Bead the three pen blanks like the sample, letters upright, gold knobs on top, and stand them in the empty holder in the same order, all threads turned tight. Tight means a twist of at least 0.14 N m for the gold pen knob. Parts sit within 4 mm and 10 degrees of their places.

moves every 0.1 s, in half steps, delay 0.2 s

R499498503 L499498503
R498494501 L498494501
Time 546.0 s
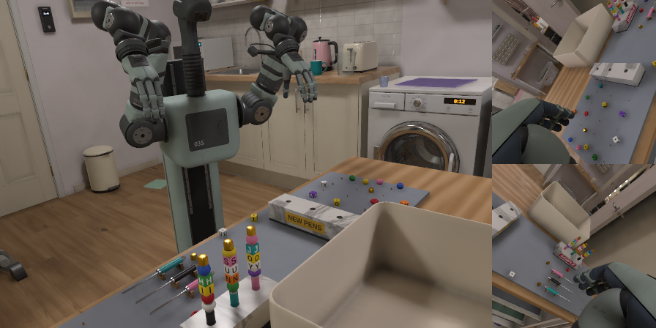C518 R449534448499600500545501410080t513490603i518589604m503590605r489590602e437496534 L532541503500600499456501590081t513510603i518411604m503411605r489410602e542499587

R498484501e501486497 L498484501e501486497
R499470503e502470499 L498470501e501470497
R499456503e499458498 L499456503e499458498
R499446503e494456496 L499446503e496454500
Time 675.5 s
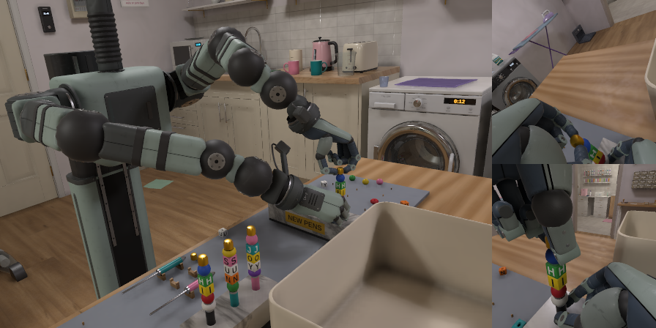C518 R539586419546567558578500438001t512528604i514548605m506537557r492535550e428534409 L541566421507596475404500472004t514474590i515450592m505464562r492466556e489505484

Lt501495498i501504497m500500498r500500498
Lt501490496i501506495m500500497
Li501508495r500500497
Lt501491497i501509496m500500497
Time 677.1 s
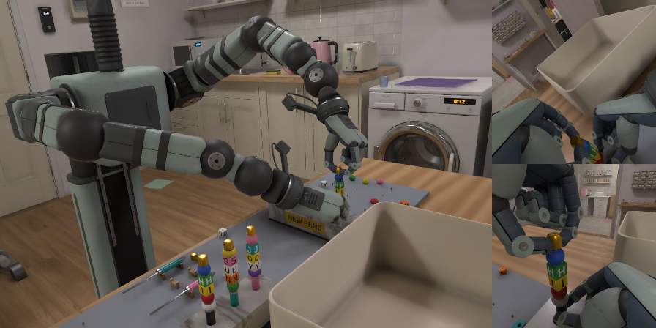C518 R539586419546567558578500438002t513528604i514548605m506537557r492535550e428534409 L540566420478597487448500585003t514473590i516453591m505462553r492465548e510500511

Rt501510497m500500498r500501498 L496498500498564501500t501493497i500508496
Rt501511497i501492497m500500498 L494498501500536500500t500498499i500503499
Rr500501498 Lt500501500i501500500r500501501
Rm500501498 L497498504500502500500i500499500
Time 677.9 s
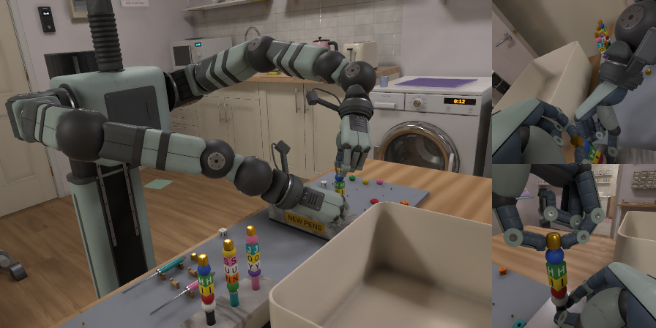C518 R539586419546567558578500438001t513529604i513547605m506538553r491537547e428534409 L540566420475597500502500600005t514475591i516452592m505462553r492465548e511512503

Rt501506498 Lt500509501i499488500m500501506r500501504
Rt500504499i500496499m500499501r500500501 Lt500506500i498491500m500501506r500501505
Rm500499502r500499502 Lt500501499i498496500m500500505r500501505
Lt500498499m500500504
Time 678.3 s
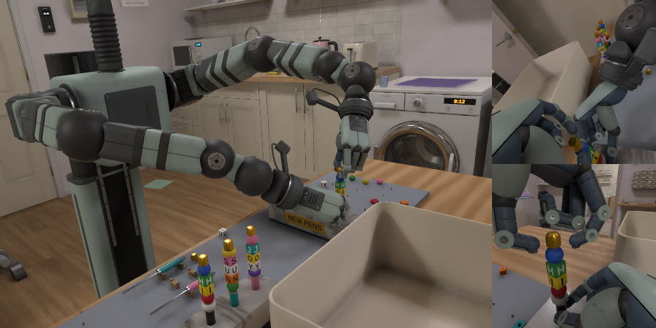C518 R539586419546567558578500438001t513529604i514548605m506538554r492536548e428534409 L540566420474597500502500600017t514482591i516442591m505463557r492466551e511512503

Rm500500502 Lt500498500r500500502
Lm500500502r500500501
L496496502500496500500r500500501
L498496501500480500500
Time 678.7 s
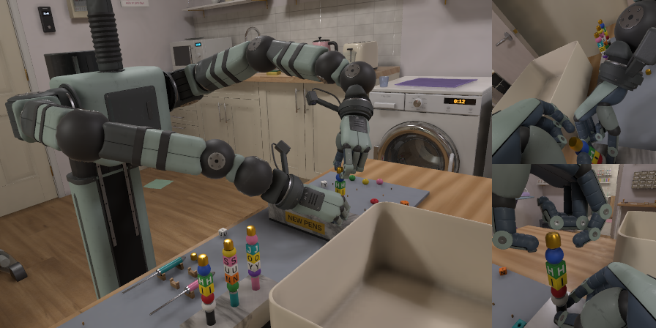C518 R539586419546567558578500438001t513528604i513548605m506537556r492535550e428534409 L540566420474597500502500600017t514481590i514440591m505464562r492466555e511512503

L497496504500458500500
L498494505500430500500
L498494505500408500500
L498496505502400499500
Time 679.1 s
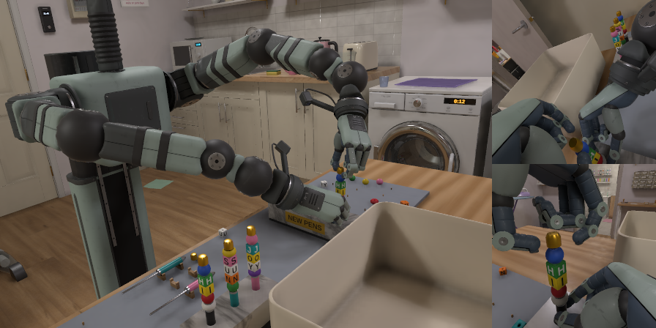C518 R539586419546567558578500438001t513528604i513548605m506537557r492535550e428534409 L540566420474597495480500598017t514481591i514440591m505463562r492466555e511508507

L498498505502400499500e474474484
L497500504501398497500
L497500504501396497500
L497498504501398497500
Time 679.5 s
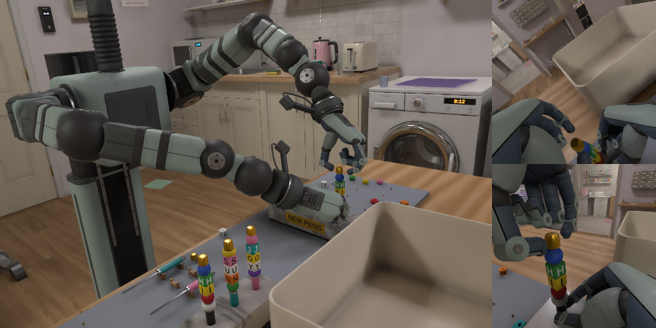C518 R539586419546567558578500438001t512528604i513548605m506537557r492535550e428534409 L540566420483596479420499560017t514481591i514440591m505463562r492466555e508498510

L496500502502402499500t500498500i500502500
L495504503502418499500t500499500i500501500
L494506501500440500500t500496499i500504499m500500499r500500499
L495504503500468500500t500498500i500502500m500500501r500500501
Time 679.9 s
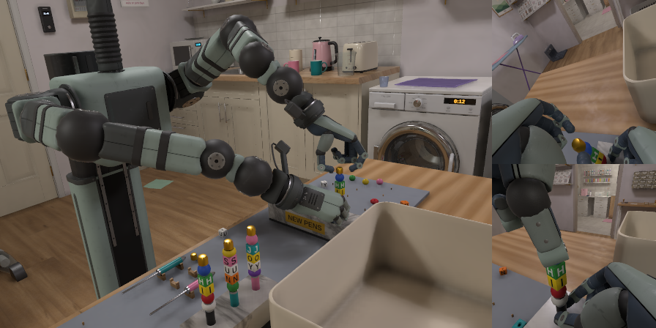C518 R539586419546567558578500438001t512528604i513548605m506537557r492535550e428534409 L541566420502597474400500492016t514480591i514441591m505463562r492466555e496499494

Lt500498499i500503499m500500499r500500499
Lt500501500i500500501m500500501r500500501
Lt500500499i500501500
Lt500500501
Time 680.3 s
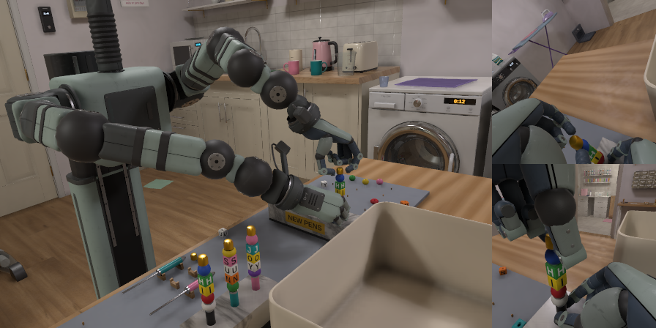C518 R539586419546567558578500438001t512528604i513548605m506537557r492535550e428534409 L541566420507597475404500472012t514478590i514444591m505464562r492466555e488505484

L499498503t501496500i501504500
L500498504i501505500
Lt501496500
L500498504499504498500t500497500i500505500
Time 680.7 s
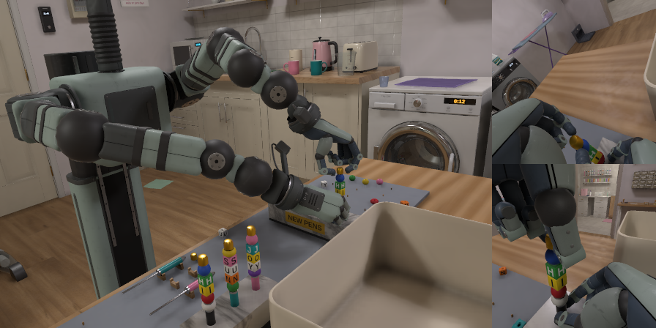C518 R539586419546567558578500438001t512528604i513548605m506537557r492535550e428534409 L541566420507597475404500472010t514477590i515445591m505464563r492466556e488506484

L502498504500524500500i500505500
L502498504500548500500t500499500i500505500
L502496504498572501500t500503500
L499496503498590501500t500498498i500502498m500500499r500500499
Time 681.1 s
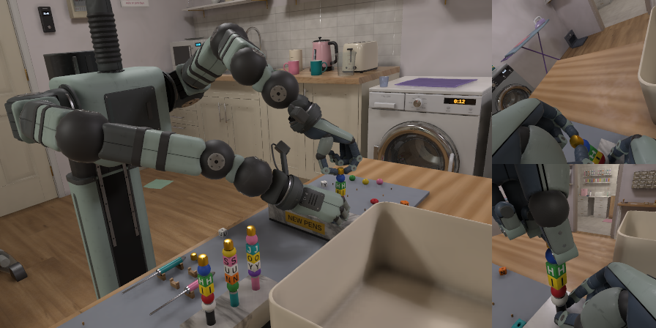C518 R539586419546567559578500438001t512529604i513548605m506537557r492535550e428534409 L541566420504597475401500484004t515474591i515451592m505464563r492466556e490503486

L498498501498598501500t500493497i501505497m500500497r500500497
L499498498498598501500t501489495i502507495
L500498496498598501500t501491497m500500497
L498498496498598501500t501491496i502509495m500500497r500500498
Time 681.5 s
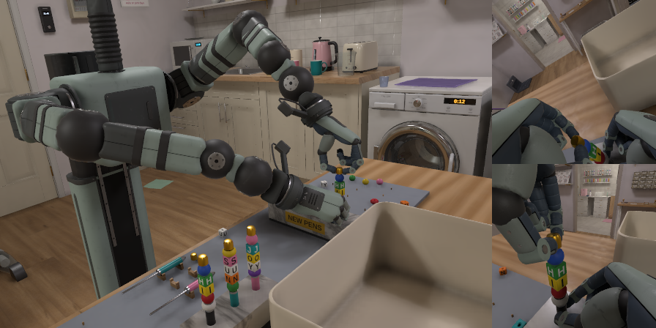C518 R539586419546567558578500438001t512528604i513548605m506537557r492535550e428534409 L541566420488597477411500546003t515473590i515452591m505463561r492466554e503496504

Ri501496499 L499496498498598501500r500500498
L497498499498596501500t501491496m500500497r500500498
Rt500506498i501495498 L497498499498584501500r500500498
Rt500507498i501494498m500500499 L496498500500564500500t501493498i499508496
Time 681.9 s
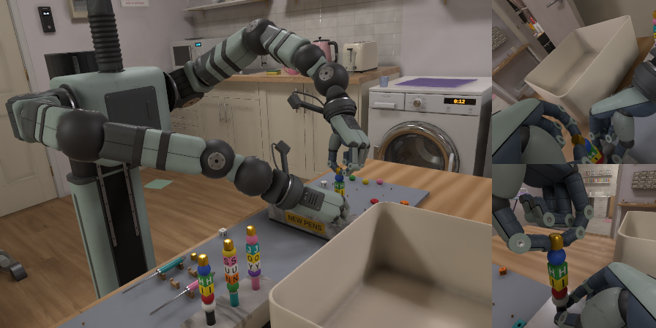C518 R539586419546567558578500438001t512528604i513548605m506537557r492535550e428534409 L540566420476597490463500593002t514472589i518452591m505463558r492466552e511502511

Rt500508498i501493498m500500498r500501499 L494498501500536500500t500498499i499503499m500500501r500500501
Rt501509497i501492497r500501498 Lt500501500i500499500
Rt501510497m500500498
Rt501507498i501495498m500501498 L497500504t500501500
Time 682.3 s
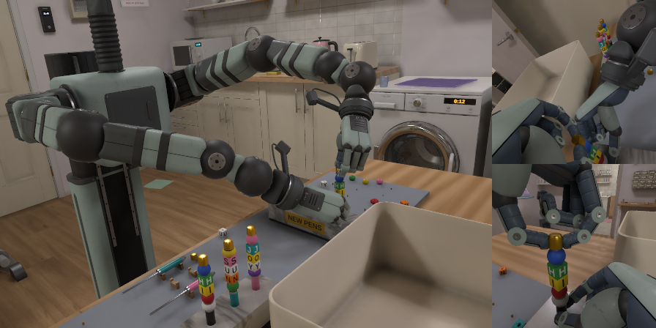C518 R539586419546567558578500438001t512529604i514547605m506537555r492535549e428534409 L540566420474597500502500600002t514473590i518452592m505463557r492466551e511512503

Rt500504499i500497499m500501500 Lt500501500i500499500
Rm500500501r500500501 L498500501500500500500t500504501i500497500
Rt501505499i501495499m500499502 Lt500508500i500490500m500500502r500500501
Rt501504499i501496499r500499502 Lt499509501i498490499m500500503r500500502
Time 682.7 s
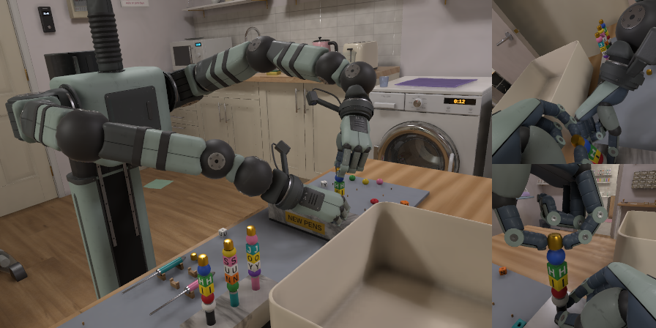C518 R539586419546567558578500438001t512529604i513548605m506538554r492536548e428534409 L540566420474597500502500600005t514474590i518450592m505463557r492466552e511512503

Rm500500502 Lt500505500m500500504r500500503
Lt500501500i498497500
Li497499500m500500502
Lt500499500r500500501
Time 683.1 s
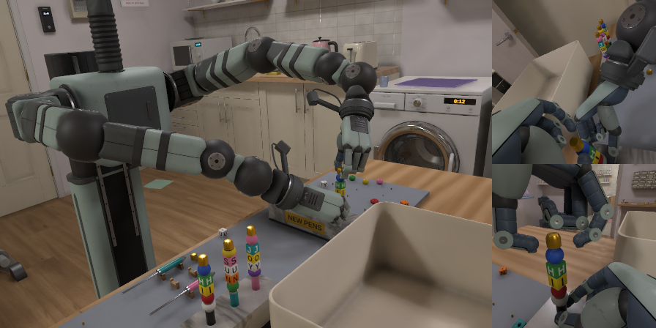C518 R539586419546567558578500438001t512529604i514548605m506537556r492535550e428534409 L540566419474597500502500600018t514483591i516441591m505464561r492466554e511513503

L497496504t500499500m500500501
L497496504500496500500
L497496504500480500500
L498496505500458500500
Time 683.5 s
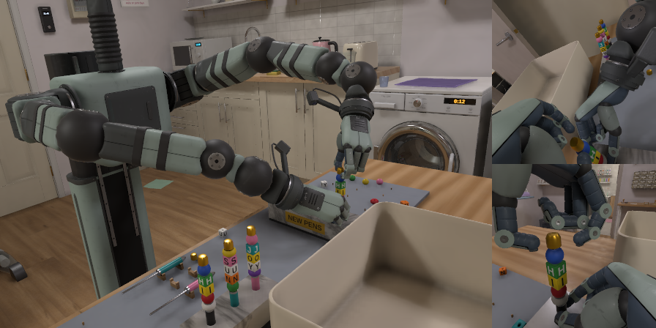C518 R539586419546567558578500438001t512529604i514548605m506537557r492535550e428534409 L540566420474597500502500600017t514481590i514440591m505464562r492466555e511512503

L498494505500430500500e504454540
L496494506502410499500
L496496506502402499500
L498498505501398497500
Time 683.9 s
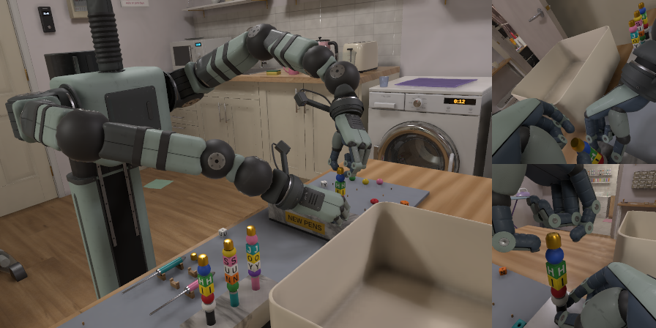C518 R539586419546567558578500438001t512529604i514548605m506537557r492535550e428534409 L540566420475596490463500593017t514481590i514440591m505464562r492466555e512505509

Rt501506498i501494498 L499500503501398497500
Rt501505499i501495499 L497500504501398497500
Rt501505498i501494498m500500499 L497500504502396499500
Rt501504499i500495499 L496500502502400499500t500499500i500502500
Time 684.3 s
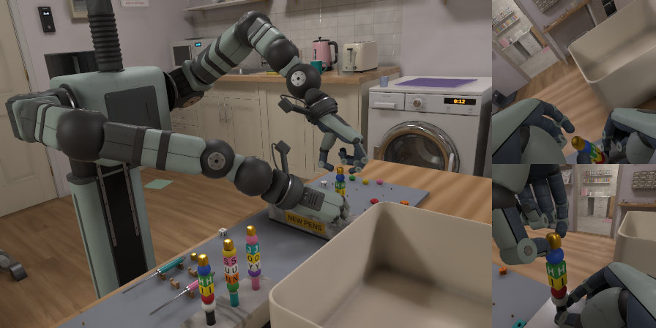C518 R539586419546567558578500438001t512529604i514548605m506537557r492535550e428534409 L541566420488597477410500544017t514481590i514440591m505464562r492466555e506497508

Ri500496498 L494502501499418498500i500501500
L494504501499442498500t500496499i500504499m500500499r500500499
Rm500500501 L495504503500468500500t500498500i500502500m499500500r500500501
Lt500498499i500503499m500500499r500500499
